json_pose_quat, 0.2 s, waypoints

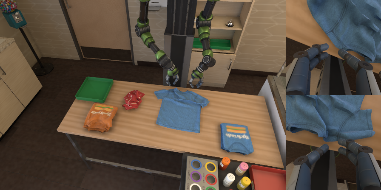R 241 -7 87, 11 0 -99, 36 -93 4, 21, tips 0 -20 146, 12 19 147, -12 19 147. L 240 184 87, 7 1 -100, 36 -93 2, 22, tips 0 20 146, 12 -19 147, -12 -19 147. Base. Camera 1405 88 1190, -65 -20 -73, -23 97 -6
{"right": {"position": [0.241, -0.007, 0.087], "rotation": [0.012, 0.982, 0.183, 0.052], "gripper": 0.021, "thumb": [0.000, -0.020, 0.146], "index": [0.012, 0.019, 0.147], "middle": [-0.012, 0.019, 0.147]}, "left": {"position": [0.240, 0.184, 0.087], "rotation": [0.004, 0.982, 0.184, 0.036], "gripper": 0.022, "thumb": [0.000, 0.020, 0.146], "index": [0.012, -0.019, 0.147], "middle": [-0.012, -0.019, 0.147]}, "base": [0.000, 0.000, 0.000]}

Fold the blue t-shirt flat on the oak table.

{"right": {"position": [0.244, -0.010, 0.086], "rotation": [0.014, 0.964, 0.263, 0.046], "gripper": 0.022, "thumb": [0.000, -0.019, 0.146], "index": [0.012, 0.018, 0.147], "middle": [-0.012, 0.018, 0.147]}, "left": {"position": [0.245, 0.187, 0.086], "rotation": [0.004, 0.970, 0.241, 0.027]}}
